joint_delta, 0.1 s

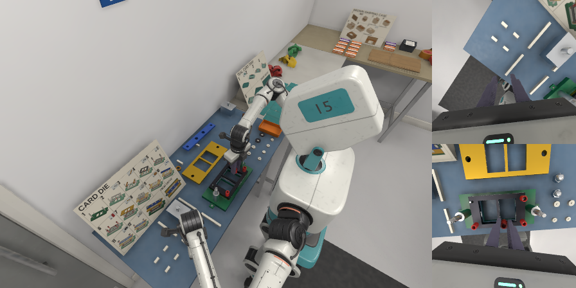R joints 112 16 -100 110 -71 81 -75, 351 -17 1002, -1 -1 -100, -26 -97 2, 18. L joints 132 90 -118 128 98 -101 83, 311 385 1001, 0 0 -100, 70 -71 0, 38. Torso joints 373. Base. Camera 126 569 1896, 33 -57 -75, -86 -51 2

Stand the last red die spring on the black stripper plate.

R481407496372497499466482 L501501501499502499499500 T499 B500500500
